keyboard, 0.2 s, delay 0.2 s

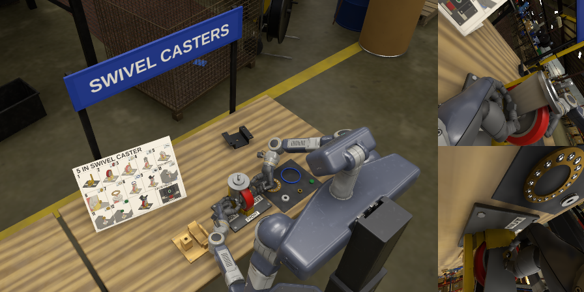R 127 1393 1075, -78 1 -63, 39 79 -47, 8, tips 14 30 124, 15 63 126, 7 44 67, -9 40 58, -21 39 53. L 66 1396 1025, 78 0 63, 61 -27 -75, 6, tips 18 -31 107, 19 -61 108, 6 -45 63, -10 -43 56, -22 -42 51. Base. Camera 1472, -1 72 70, 100 1 0

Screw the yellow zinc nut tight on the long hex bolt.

R> f1 s1 i20 j16 z9 thumb 0 -2 0 index 0 3 -1 middle 0 -1 4 ring 0 -1 3 little 0 0 3 L> x6
